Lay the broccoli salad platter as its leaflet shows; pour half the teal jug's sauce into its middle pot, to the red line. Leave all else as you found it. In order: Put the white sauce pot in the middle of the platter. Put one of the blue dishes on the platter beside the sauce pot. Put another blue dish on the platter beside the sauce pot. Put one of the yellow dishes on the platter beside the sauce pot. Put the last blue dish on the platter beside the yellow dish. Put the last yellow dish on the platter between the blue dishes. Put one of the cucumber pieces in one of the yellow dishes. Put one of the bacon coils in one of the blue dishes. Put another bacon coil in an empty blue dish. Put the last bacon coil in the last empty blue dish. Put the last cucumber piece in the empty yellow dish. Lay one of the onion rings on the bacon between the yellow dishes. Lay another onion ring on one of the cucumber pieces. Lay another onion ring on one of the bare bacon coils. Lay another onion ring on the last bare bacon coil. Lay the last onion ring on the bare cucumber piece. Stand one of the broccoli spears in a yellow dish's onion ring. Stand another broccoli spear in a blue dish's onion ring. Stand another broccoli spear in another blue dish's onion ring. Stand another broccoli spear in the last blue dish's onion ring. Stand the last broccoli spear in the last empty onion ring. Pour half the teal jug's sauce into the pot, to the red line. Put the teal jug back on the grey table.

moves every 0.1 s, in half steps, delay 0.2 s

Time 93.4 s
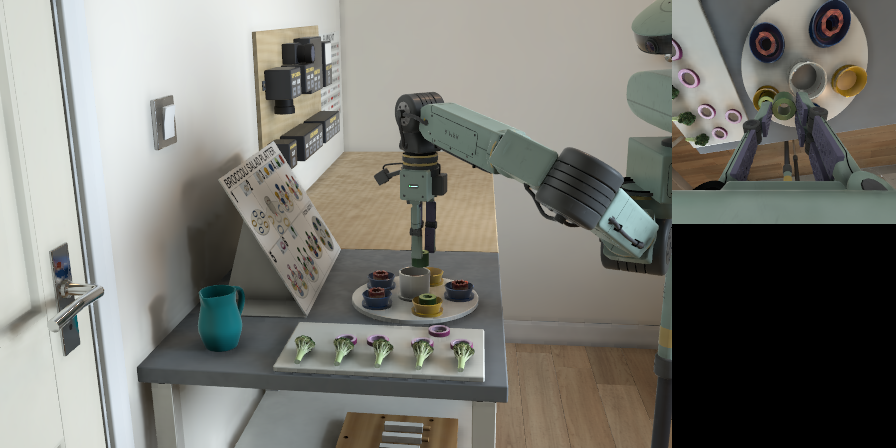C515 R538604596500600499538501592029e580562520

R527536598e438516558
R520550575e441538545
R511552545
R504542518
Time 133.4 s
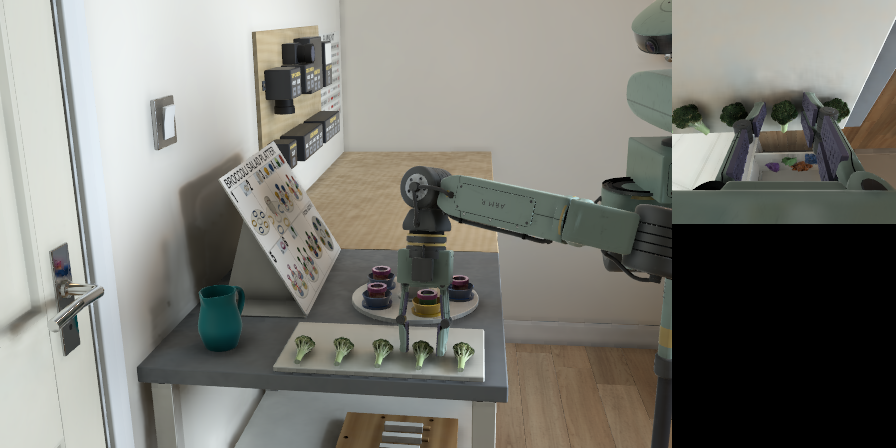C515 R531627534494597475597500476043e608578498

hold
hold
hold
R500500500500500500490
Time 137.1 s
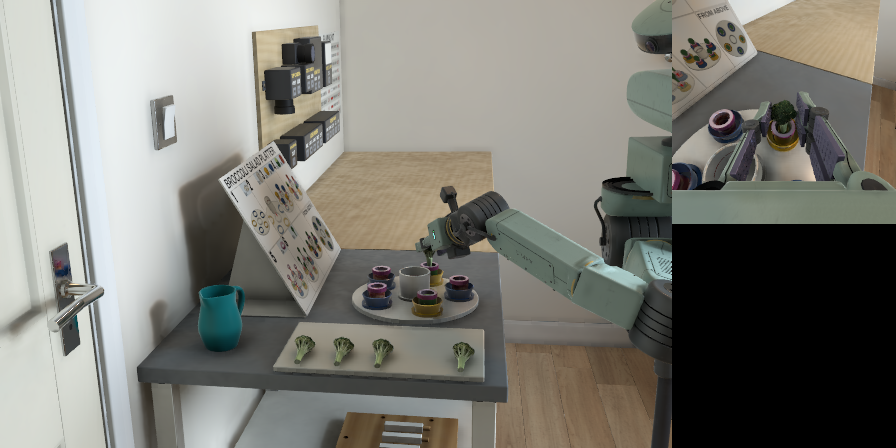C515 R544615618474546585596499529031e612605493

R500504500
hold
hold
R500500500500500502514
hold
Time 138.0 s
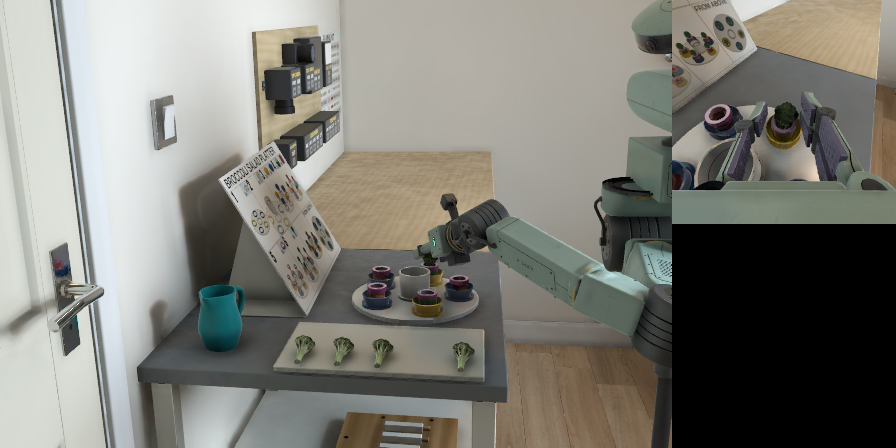C515 R544616618474545585596499530045e612606493

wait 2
R500482500
R500460498498502499500
R493434487487506497500
R483418471474510494500
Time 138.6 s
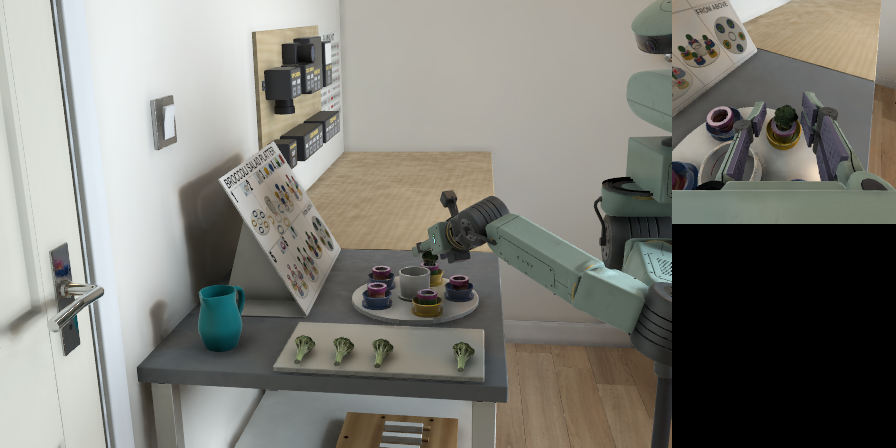C515 R544610617475547585596499529045e611604493

R466424444461514491500
R452446419455518490500e456410529
R440470401455520492500e462424530
R435488392455518494500
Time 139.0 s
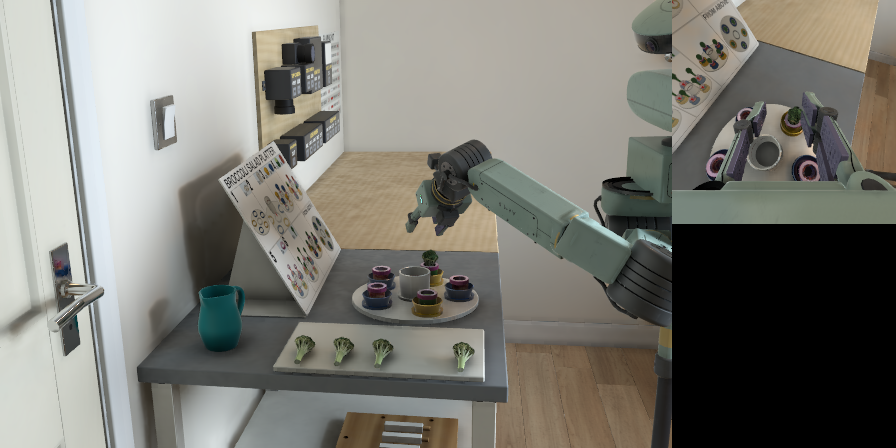C515 R538597606486568572598500520045e602587498

R432498389455516494500
R430502387458516496500
R430504385458516498500
R431506383455516500500
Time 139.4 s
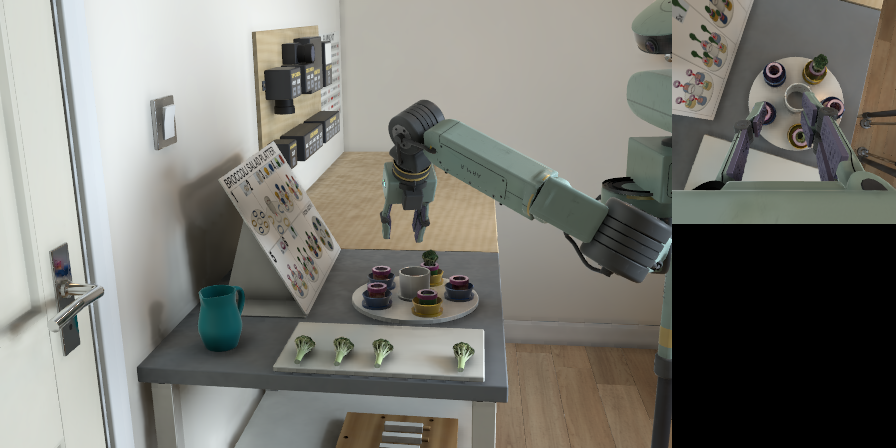C515 R522595579498589546600500505045e595576504

R431512385451516501500
R432522387450516504500
R435538392448518504500
R442554403446520507500e479480525
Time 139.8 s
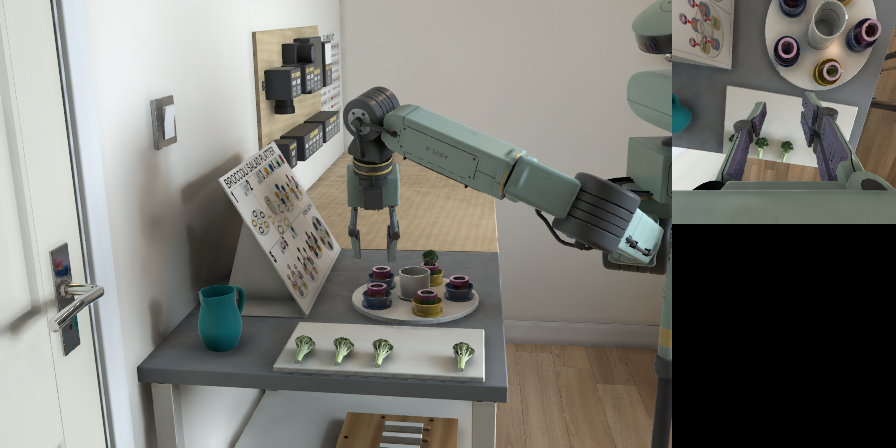C515 R510597558501598519600500494045e586568512

R453574423448518508500
R468586442455516509500
R482576467467512508500
R492554485479508507500
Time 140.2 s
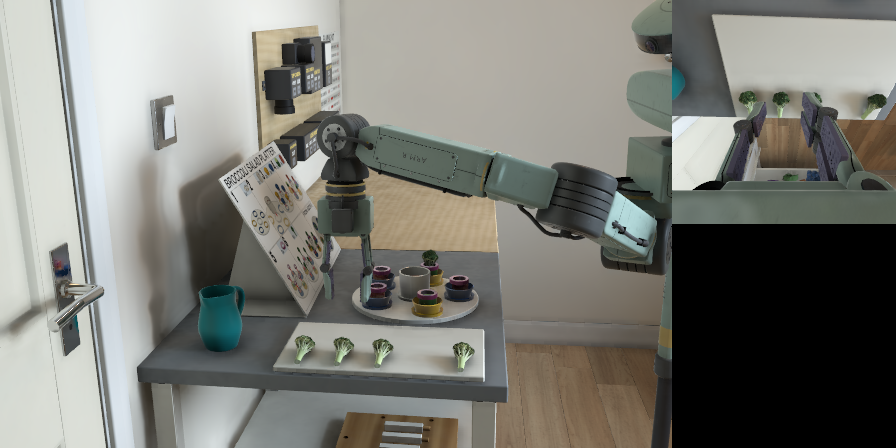C515 R500612541498599484598499481045e583567515

R499528496
hold
R500502498
hold
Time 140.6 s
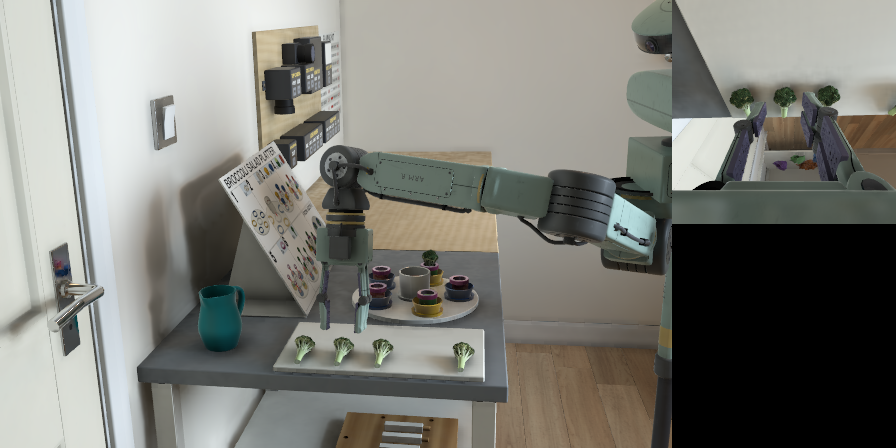C515 R499619540494597475597500478045e583568514

R500504500
R500516502500502500500
R502530501498504499500
R502538500
R500538500
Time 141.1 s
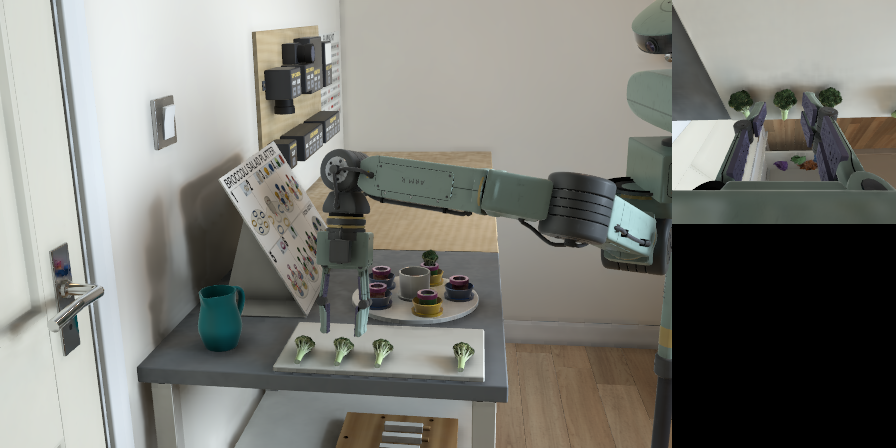C515 R499623540494597474597500476045e583569514

R500522500
R500506500
hold
R500500500500500500479
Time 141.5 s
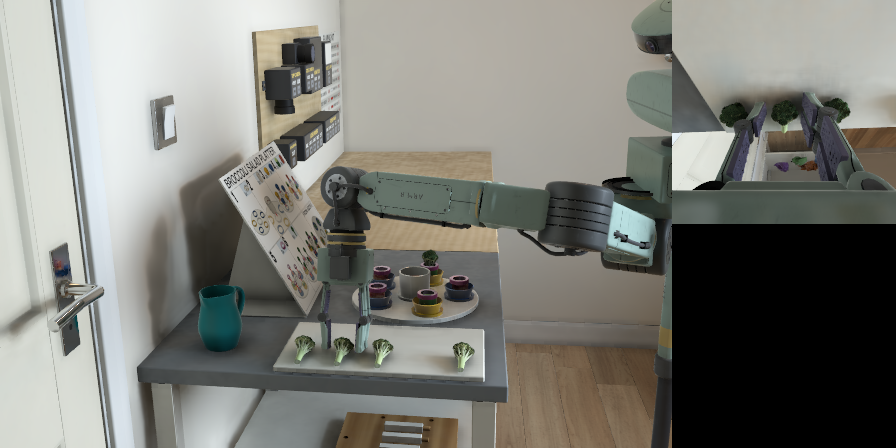C515 R499627540494596474597500476045e582572513

hold
hold
hold
hold
hold
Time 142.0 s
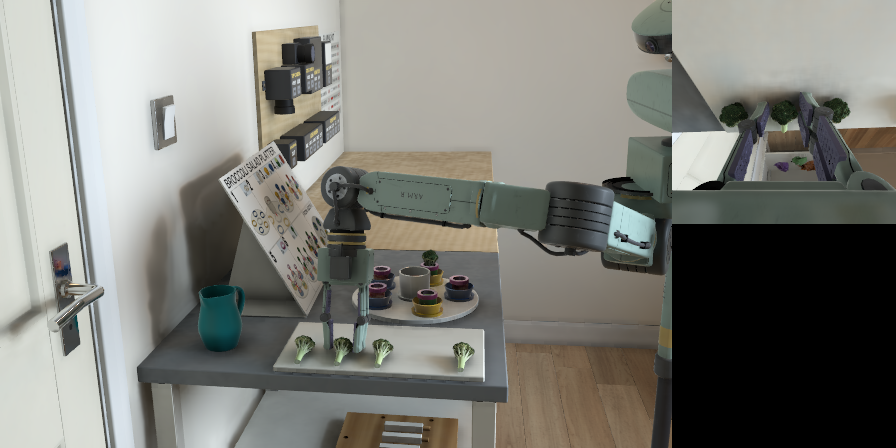C515 R499627540494596474597500476033e582572513

hold
hold
R500484500504498501490
R501462504512494499500
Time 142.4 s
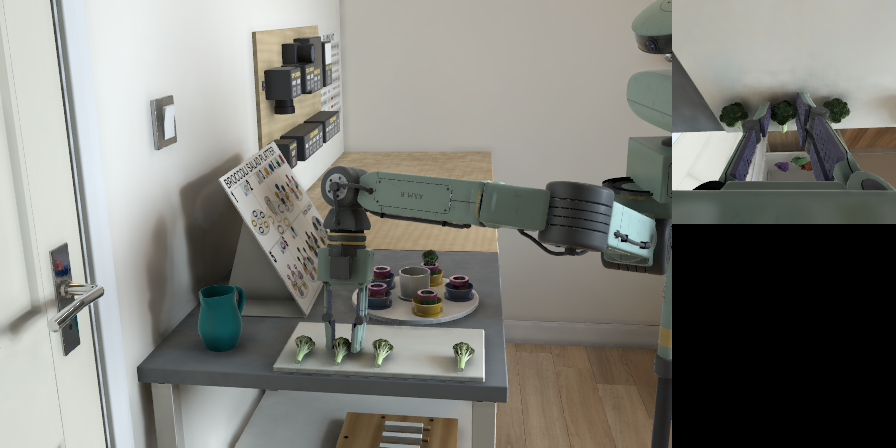C515 R499627540494596474597500476031e582572513

R506436515523488494500
R511422530535482492500
R517426554546476493500
R521436573550474494500
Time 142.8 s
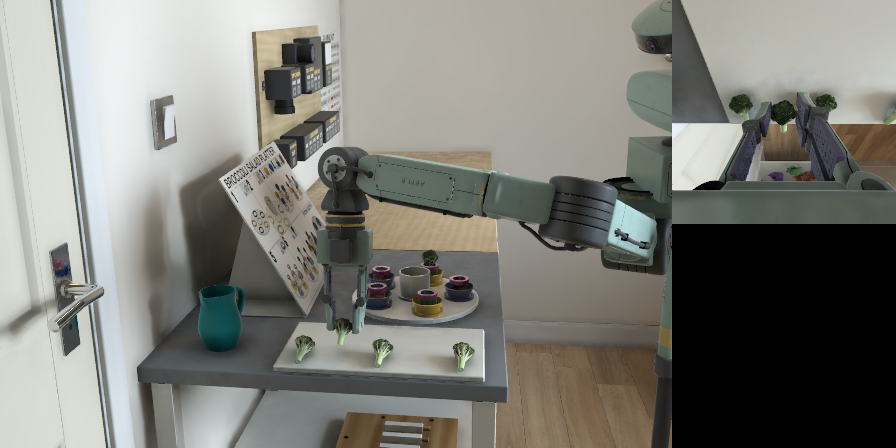C515 R501613545499600495599500487031e583570513

R524456585550474496500
R529470594553474498500
R531482604554474502500
R534488615552474504500
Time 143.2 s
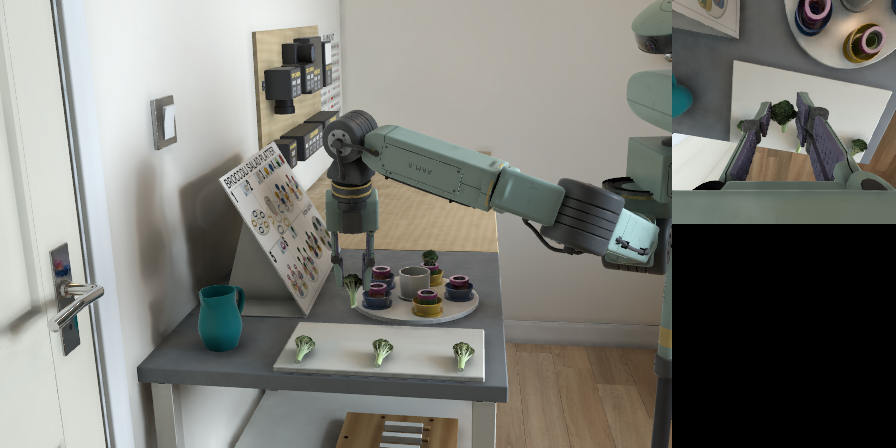C515 R506604563497595531600501507031e585573510

R535494623553474506500
R538498625551474508500e535558465
R537500623550474511500e536556469
R535498623550474513500
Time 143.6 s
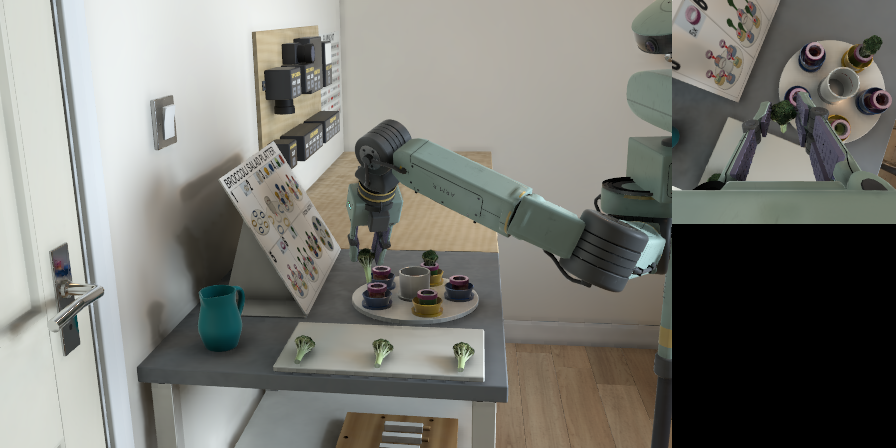C515 R513603589483577561596500527031e592584503

R532504608549476515500
R527510586543478517500
R520518557532484513500
R513524536521490509500
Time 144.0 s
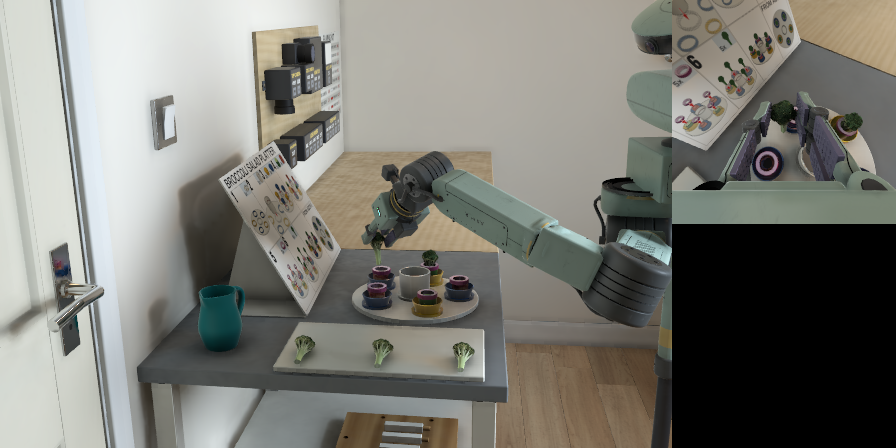C515 R518603609465554576591500542031e599595498

R506518517
hold
hold
hold
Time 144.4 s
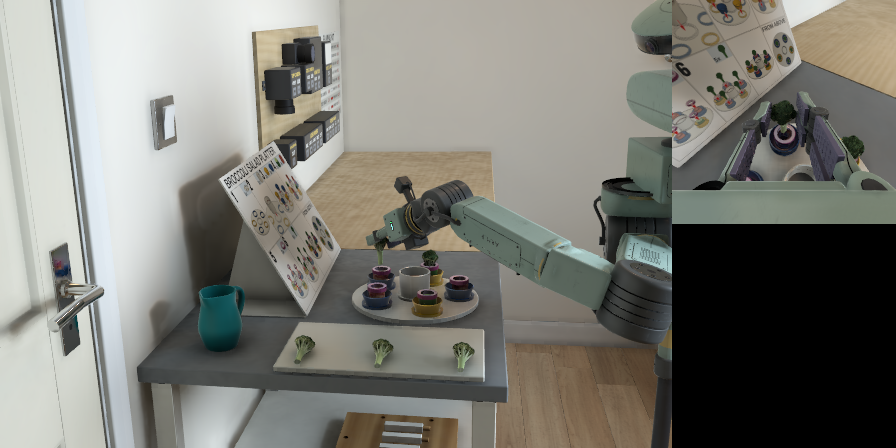C515 R520607613460546579589500546031e601598497

R502514501
R504526501
R502530501502500500500
R500530500
R500530500
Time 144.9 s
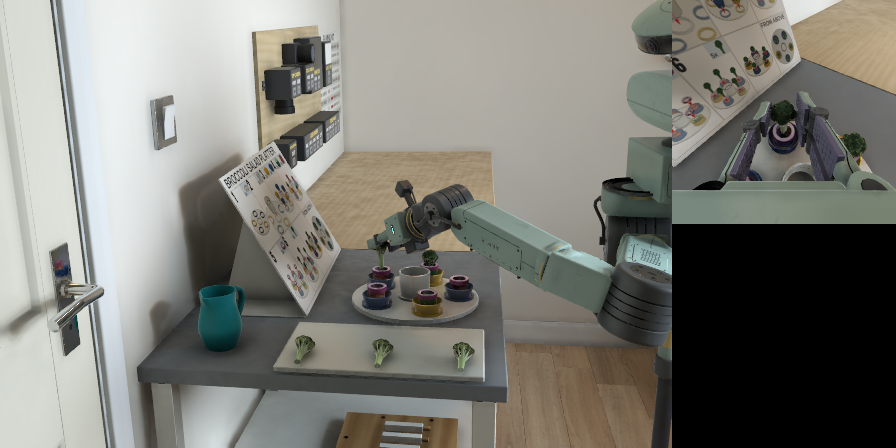C515 R520610614460546579589500546031e602600496

R500524500
R500514500
hold
hold
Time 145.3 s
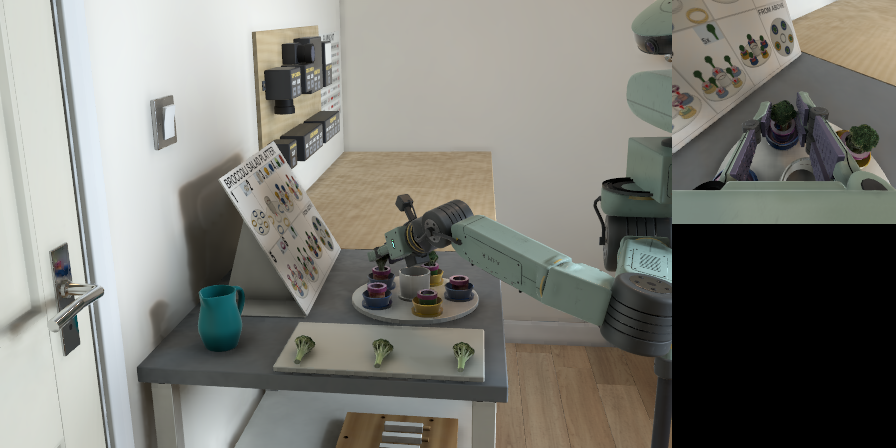C515 R520616614460545580589499545031e602603496

hold
R500500500500500500514
hold
hold
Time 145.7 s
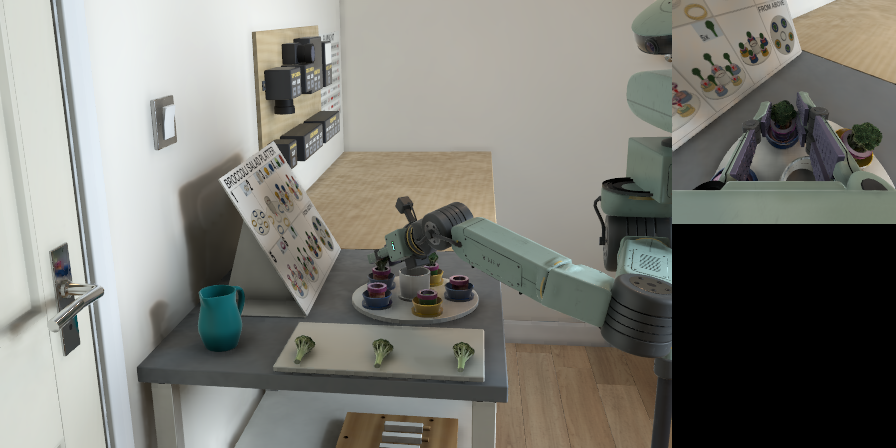C515 R520616614460545580589499546034e602603496

hold
hold
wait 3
R500482500
R500462498498500500500
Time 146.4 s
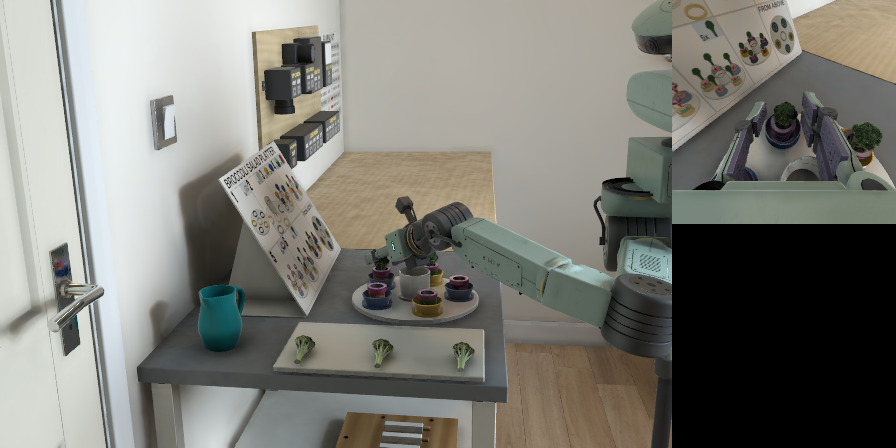C515 R520616614460545580589499546045e602603496

R496436491486506495500
R489418478477514489500
R477420456466520486500
R463436431457524485500
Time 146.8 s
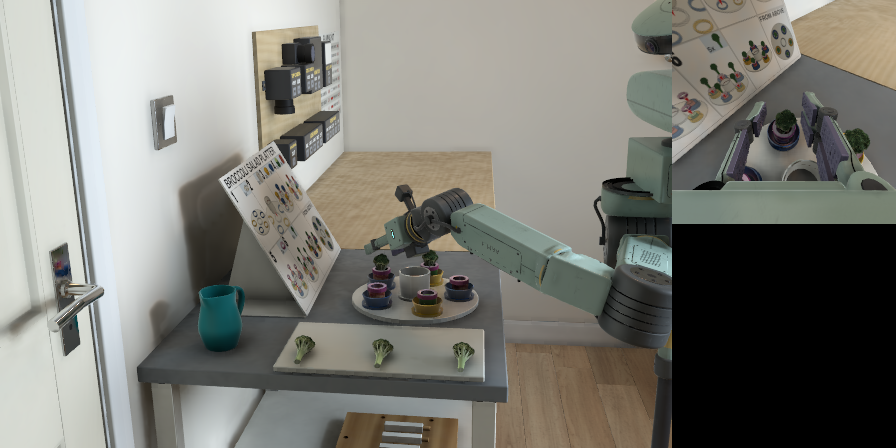C515 R520606612463551578590500543045e598594498

R452456411454528486500
R447476399454526486500
R443490390456524488500
R440498387457524492500
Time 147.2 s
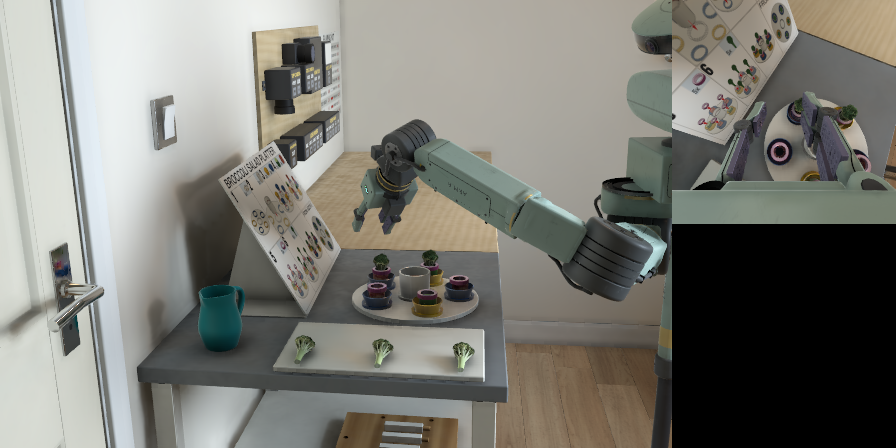C515 R512594596483576563597500526045e587580507

R441506389456522496500
R440510387454522497500
R441518389451524499500
R444530394447526502500
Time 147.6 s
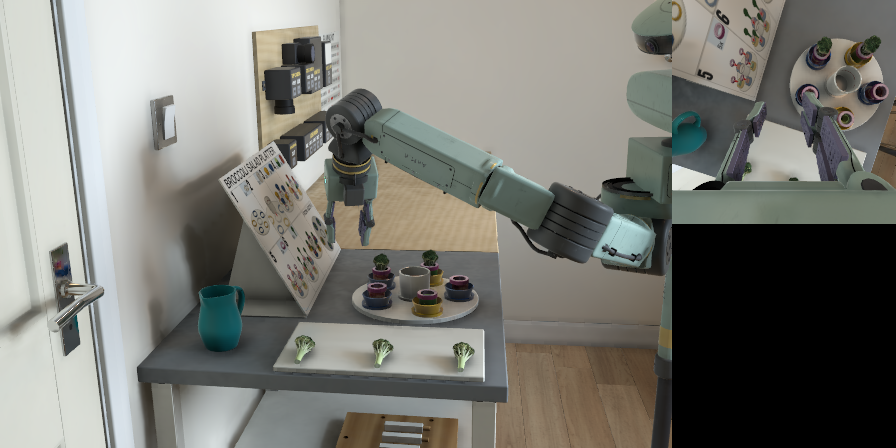C515 R499593572496592538600500509045e577571518

R448548403445526503500
R455562414448526504500
R465578432452524507500
R474586453459520510500
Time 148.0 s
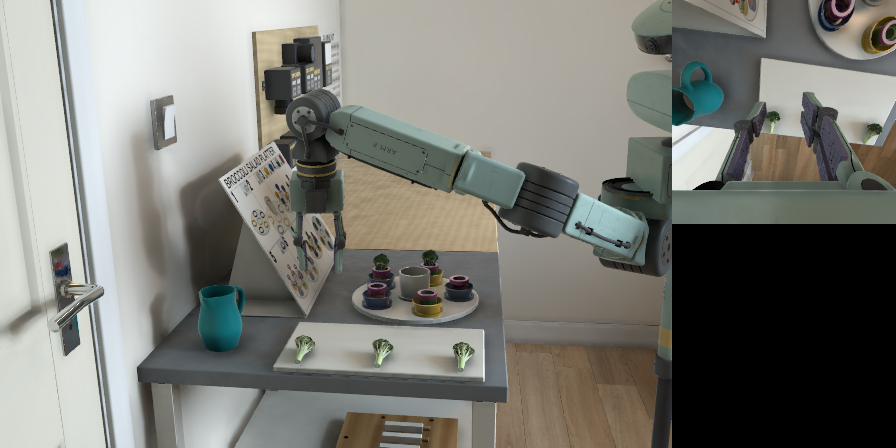C515 R487603548500600499599500487045e570568526

R485574473469516507500
R495552489481510505500
R499526496491506504500
R500508498
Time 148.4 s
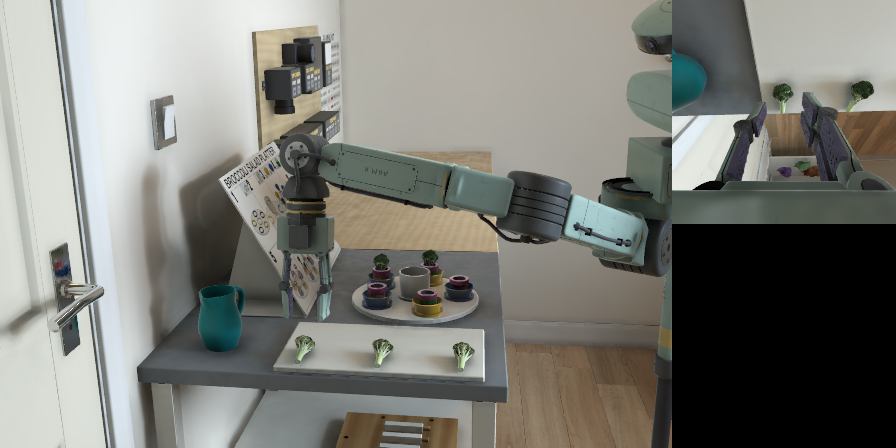C515 R484618542494597476597500475045e571571524

hold
hold
R501516504500498500500
R499532506500496498500
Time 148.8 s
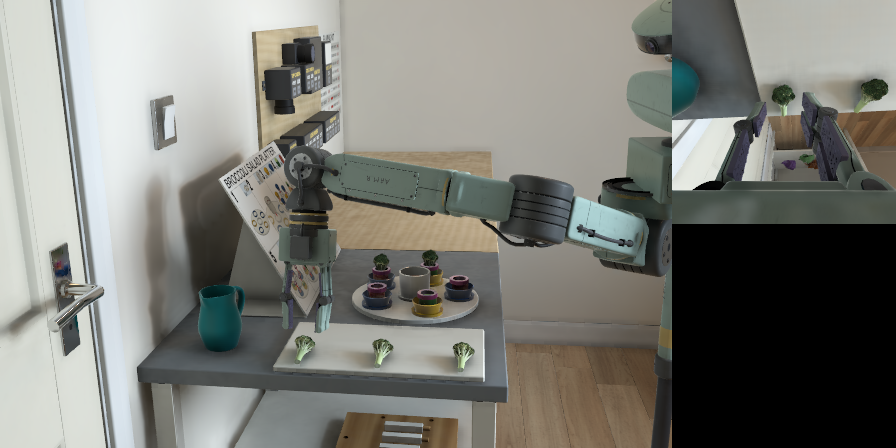C515 R484619542493597475597501474045e571571523

R499540504
R499538502
R502522500
R500506500
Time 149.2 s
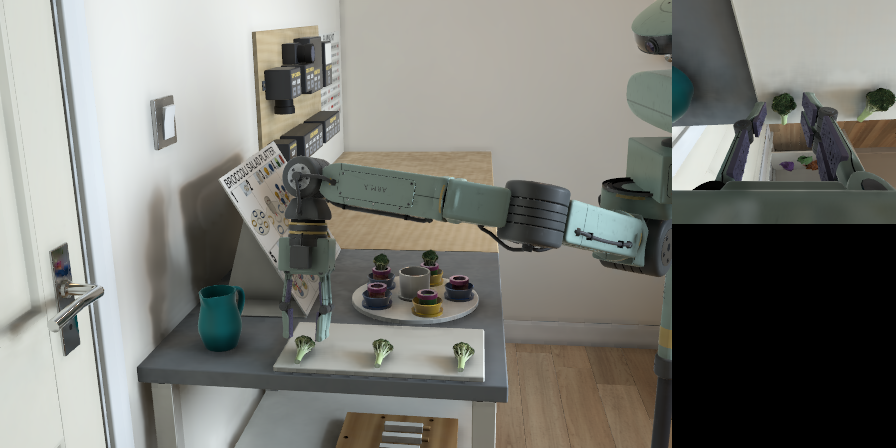C515 R483625543494597475597500476045e570574523

hold
R500500500500500500479
hold
hold
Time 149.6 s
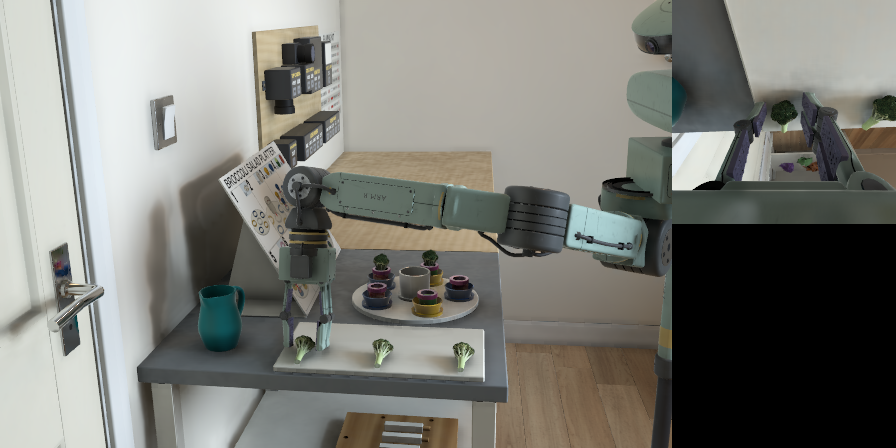C515 R484627543494597475597500476045e570575522

hold
hold
hold
hold
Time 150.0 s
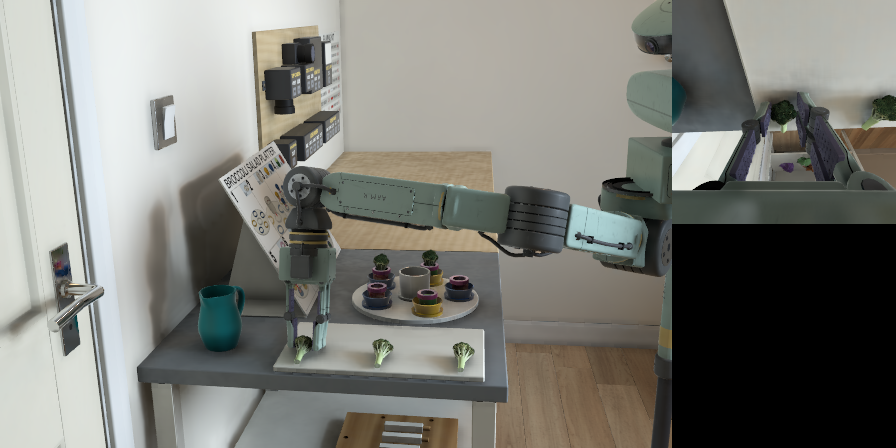C515 R484627543494597475597500476031e570575522

hold
R500486500502498500490
R500468502508496498500
R506448509522492497500
R511436514535486494500
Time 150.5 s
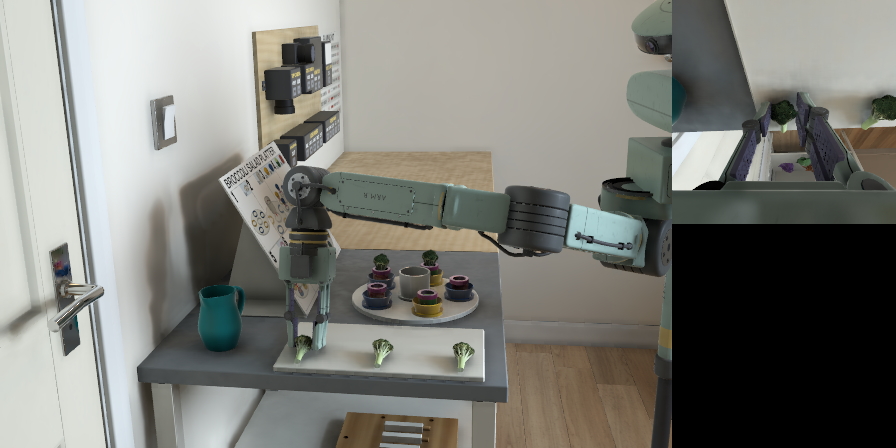C515 R484625543495597476597500477031e570574523

R518432524545482491500
R526436539549480490500
R534450549550480494500
R540462556552480496500
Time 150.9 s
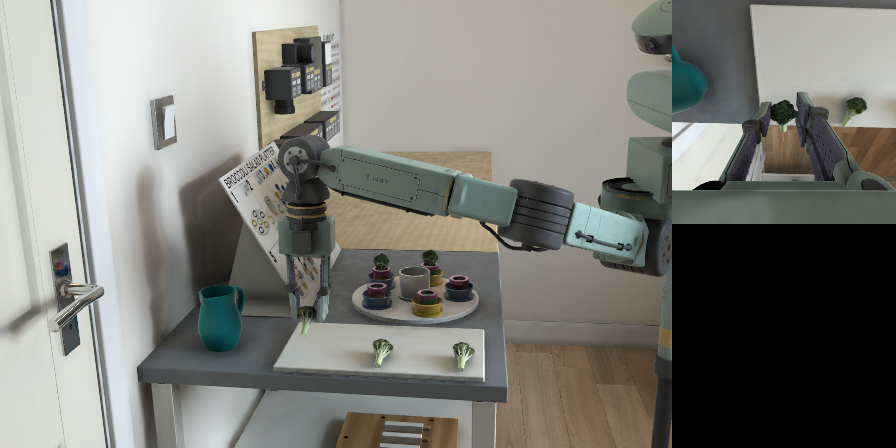C515 R486611547500600503599501488031e571573522

R546474563553480498500e543534447
R552482572553480498500e554546440
R558490581553480500500e559560437
R561496582554480502500e565576437
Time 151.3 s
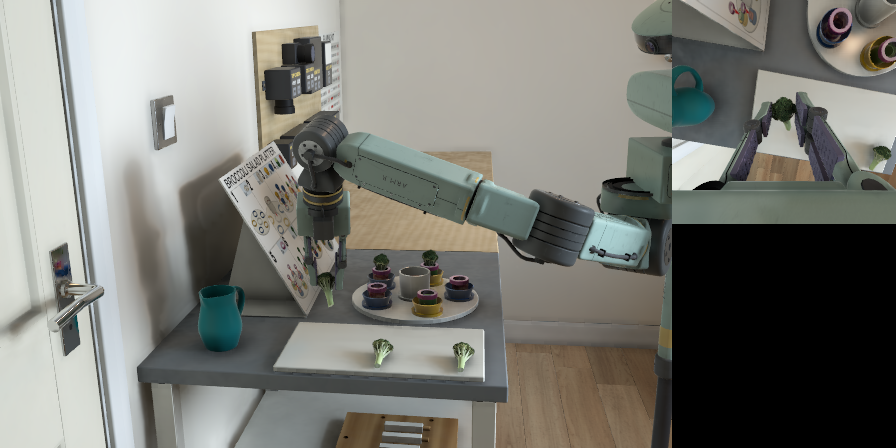C515 R497603562497590544600501505029e580580511

R563498584554480504504e569586443
R563500582553480508500
R552506570549482509500
R540512556543484508500
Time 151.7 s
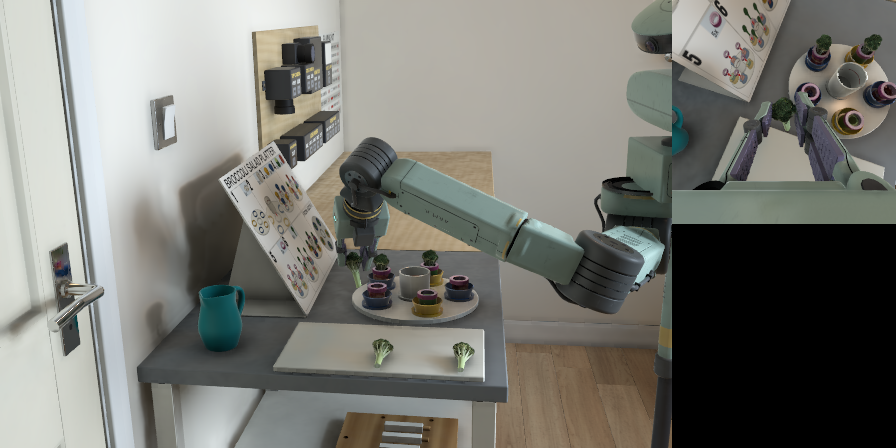C515 R510603580485567573598500520029e595596500

R527518537532490507500
R518522523522492505500
R507516511511496502500
hold
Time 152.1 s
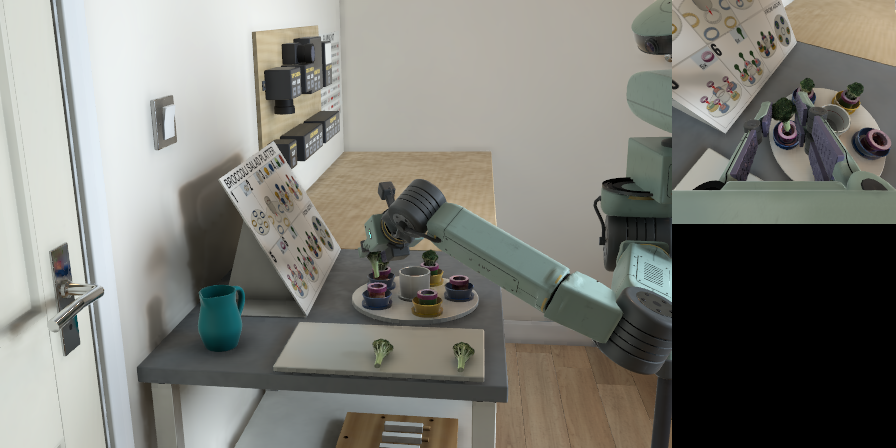C515 R516606588474546585596499529029e604613496

hold
hold
R497512497
R494524493
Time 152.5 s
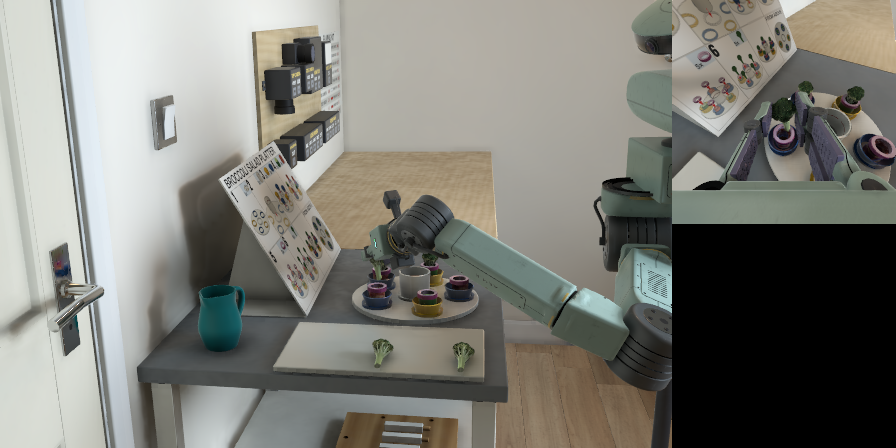C515 R516607589474545585595499530029e605615496

R494532493
R497532497
R500528500
R500526500
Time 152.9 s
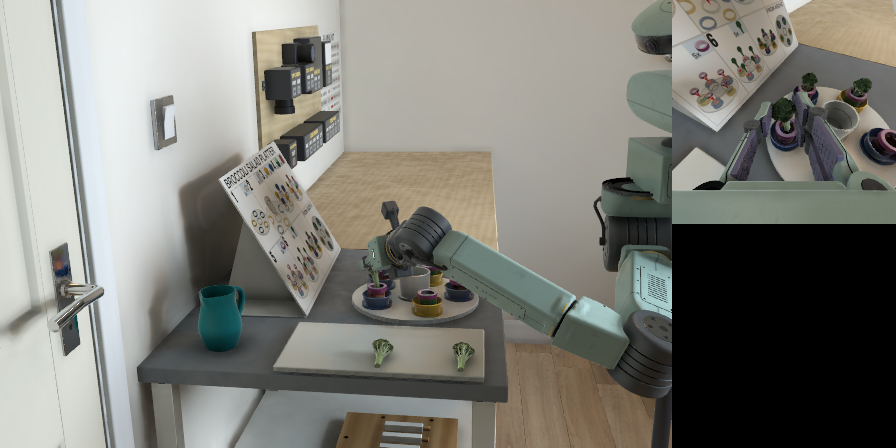C515 R515613588474545585596499530029e605618496

R500516500
hold
hold
R500500500500500500516
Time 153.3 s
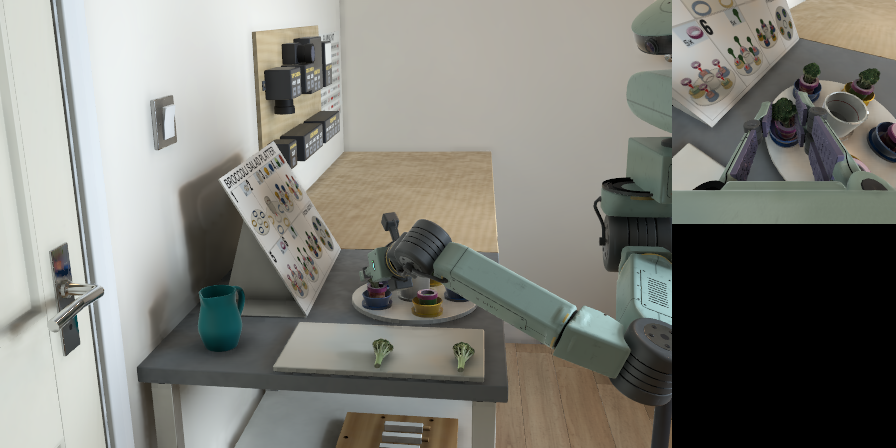C515 R515616588474545585595499530029e606620496

hold
hold
hold
hold
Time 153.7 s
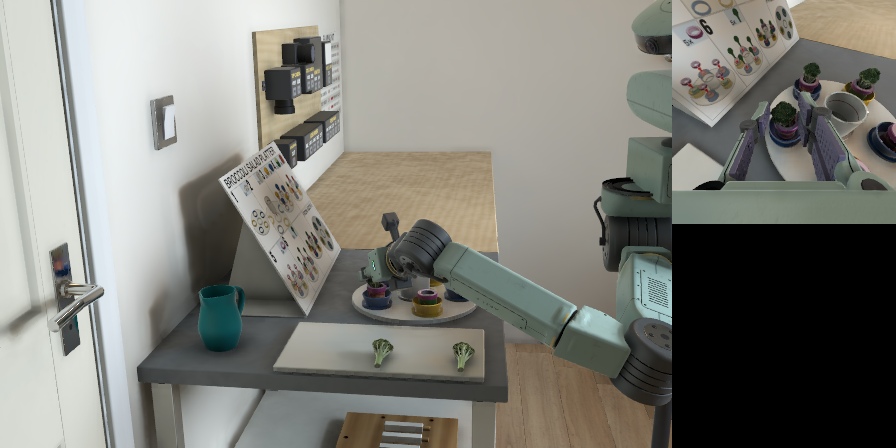C515 R515616588474545585595499530043e606620496

hold
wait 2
R500482500
R500462498498502500500
R500440492485506497500
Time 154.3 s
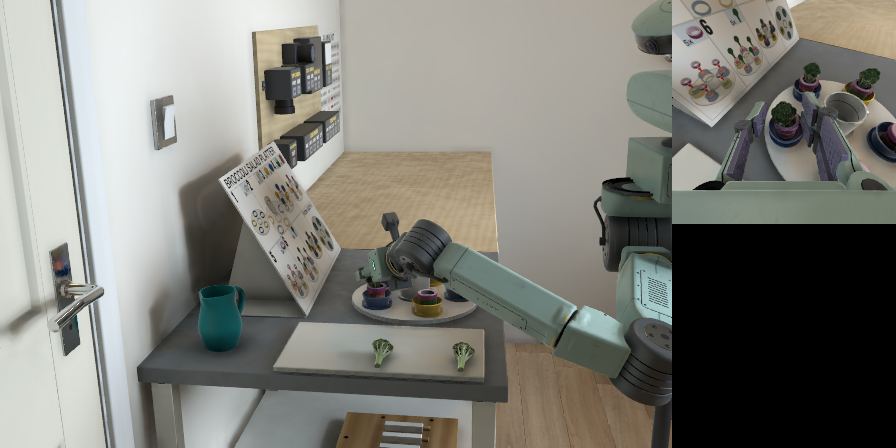C515 R515614588474545585596499529045e606620496

R502430481471512492500
R501434461459516491500
R500446440451518491500
R500464424449520492500e470382528
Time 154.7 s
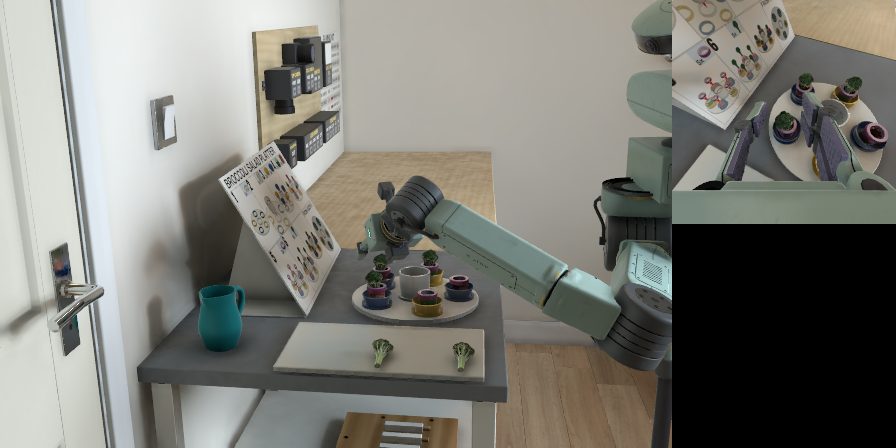C515 R515601583483562577597500522045e599601497

R500480412447520492500
R500492397445522495500
R499504391444520497500
R499520400446520498500
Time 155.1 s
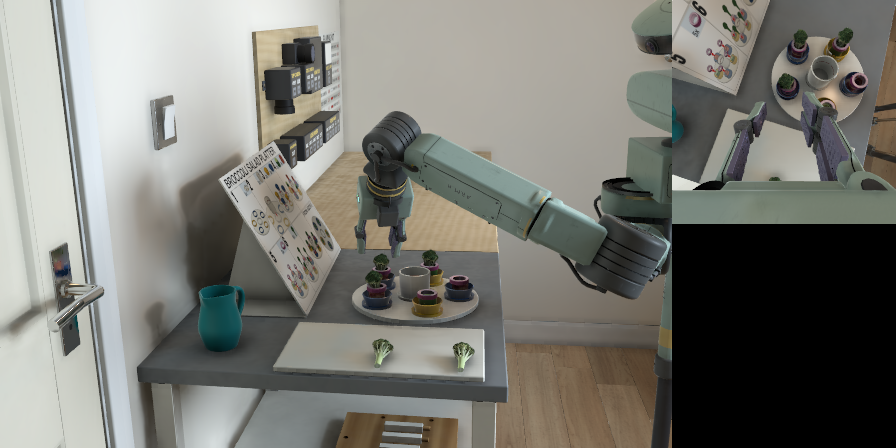C515 R516596564496587549600500507045e594579503

R499532408445520501500
R498548420443520503500
R499560436446520505500
R499572453448520508500
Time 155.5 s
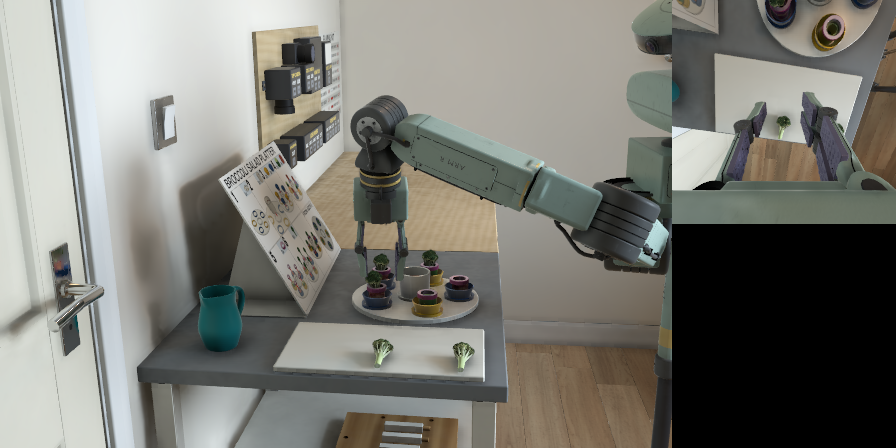C515 R515602545501599512600500492045e594571506

R498574467455518509500
R500560484466514506500
R501542494478508503500
R500522498488504503500
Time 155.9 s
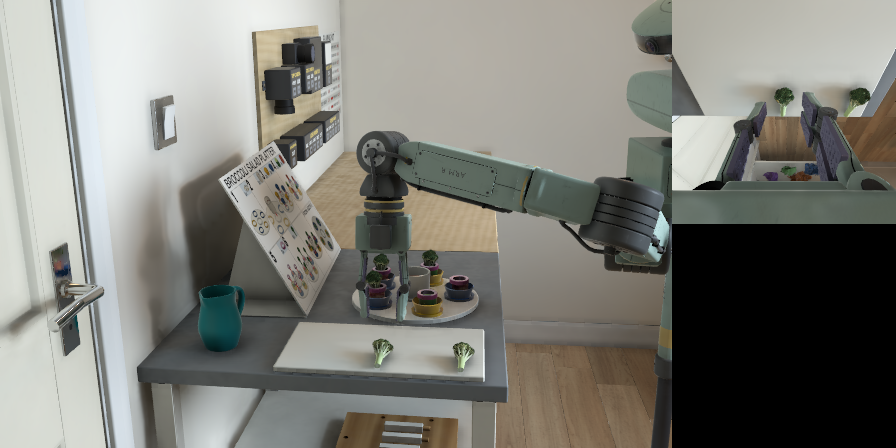C515 R515617537495597478598500478045e596570506

hold
hold
hold
R500518498
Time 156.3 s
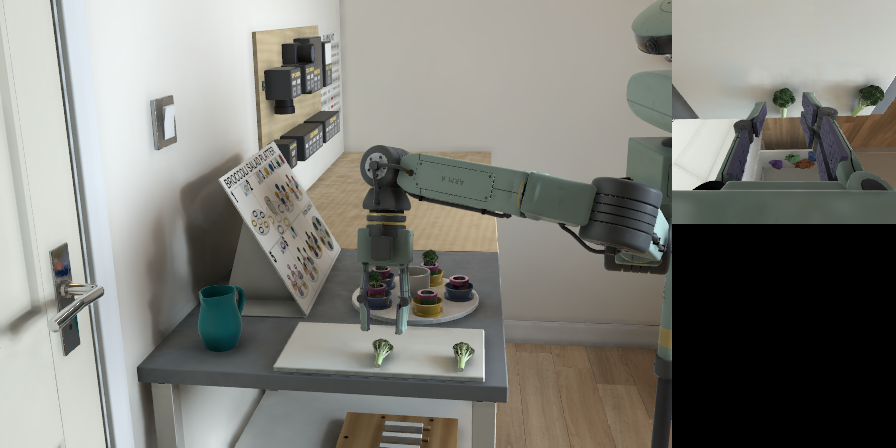C515 R515619537494597475597500477045e596570506

R499534496500502500500
R499538496
R500534500
R500522500
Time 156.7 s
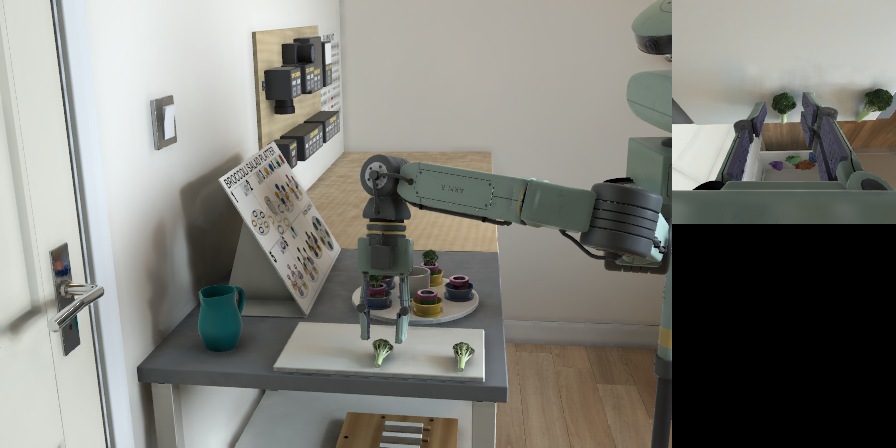C515 R515624537494597475597500477045e596572505

R498508500
R500500500
R500500500500500500480
hold
hold
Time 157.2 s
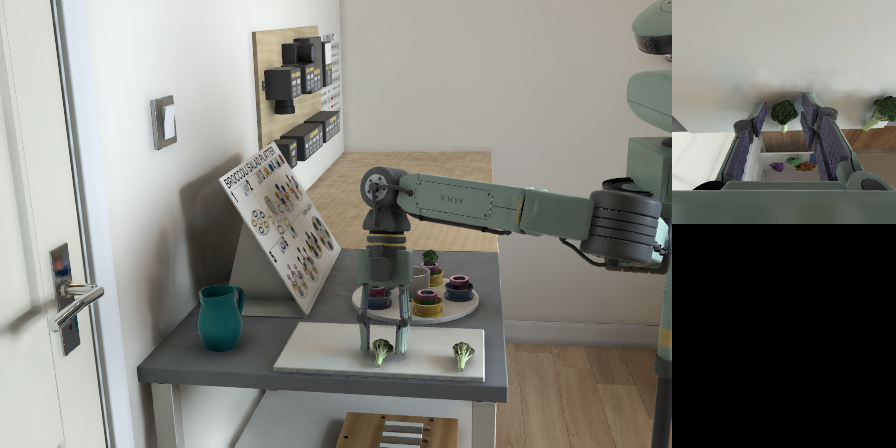C515 R515627537494597475597500477045e595574504

hold
hold
hold
hold
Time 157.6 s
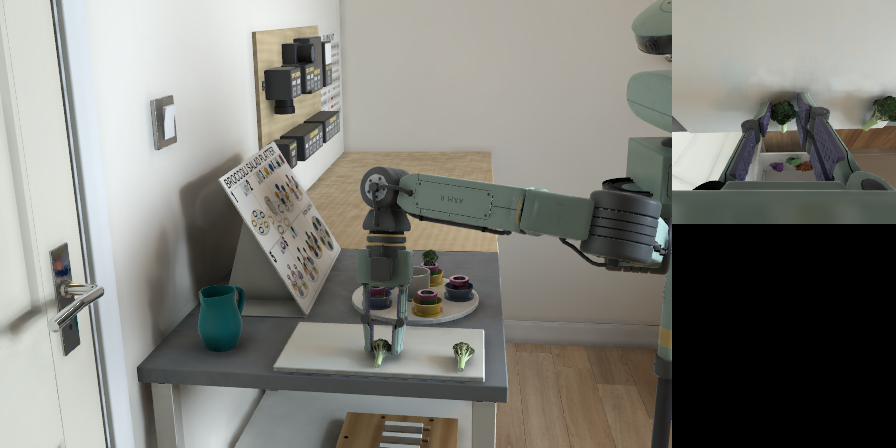C515 R515627537494597475597500477031e595574504

R500500500500500500490
hold
hold
hold
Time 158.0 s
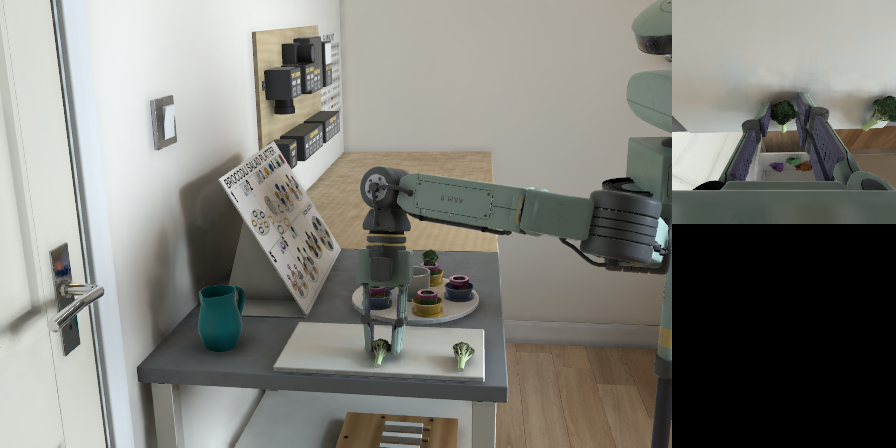C515 R515627537494597475597500477031e595574504

hold
R500484500504500499500
R503464503510498498500
R509442512523494494500
R516426523535490492500
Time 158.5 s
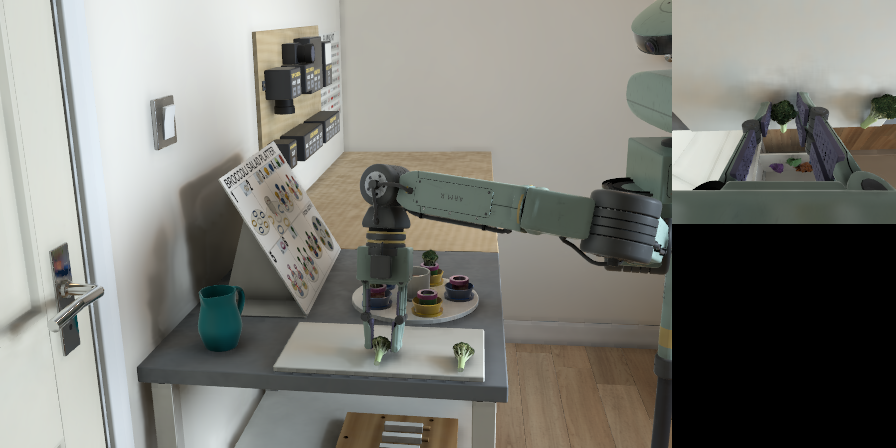C515 R515624537494597478597500477031e596573504

R528426541545488489500
R543436558549486490500
R549454568551486490500
R553468574553486491504e529536475
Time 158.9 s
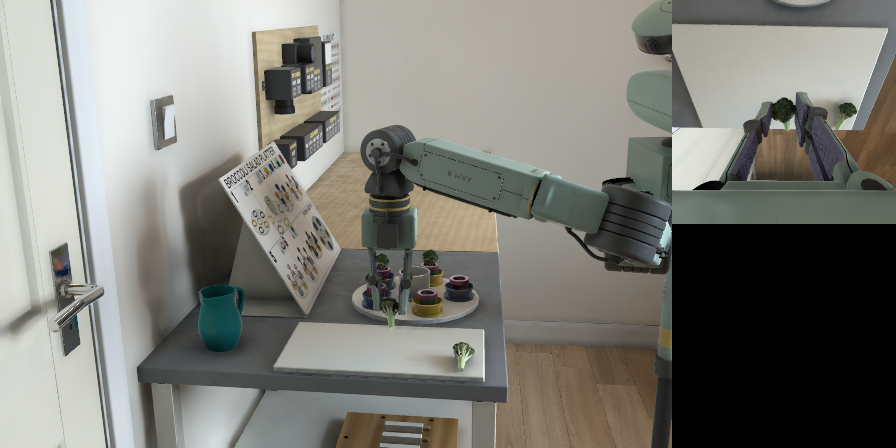C515 R522607547501599513599501487029e599573503

R559480585556486493500e538548470
R567486593554486493500
R571492600554486495500
R572496602553486498500
